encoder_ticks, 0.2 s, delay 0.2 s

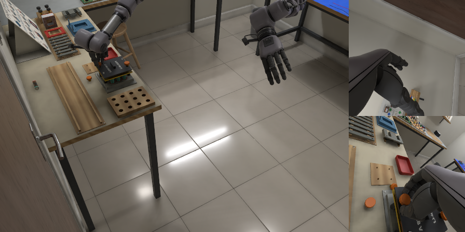R joints 13 19 55 7 -105 160, 309 -496 898, 0 0 -100, -99 -16 0, 24, tips 10 27 124, 22 65 125, 5 66 125, -12 42 56, -28 40 51. L joints -10 20 122 159 57 -169, 480 332 1119, 34 53 -78, -92 2 -39, 96, tips 15 12 123, 26 -105 124, 5 -106 125, -16 -106 122, -40 -102 103. Torso joints 698. Base. Camera 1427 305 1778, -68 -25 -69, -32 95 -2
2197,2268,2677,2130,855,3867,24,10,27,124,22,65,125,5,66,125,-12,42,56,-28,40,51,1935,2274,3438,3854,2692,121,96,15,12,123,26,-105,124,5,-106,125,-16,-106,122,-40,-102,103,698,0,0,2048

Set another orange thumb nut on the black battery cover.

2192,2269,2692,2133,845,3869,33,14,22,124,23,71,125,5,70,125,-12,40,65,-27,38,58,1935,2274,3438,3854,2692,121,96,15,12,123,26,-105,124,5,-106,125,-16,-106,122,-40,-102,103,698,0,0,2048
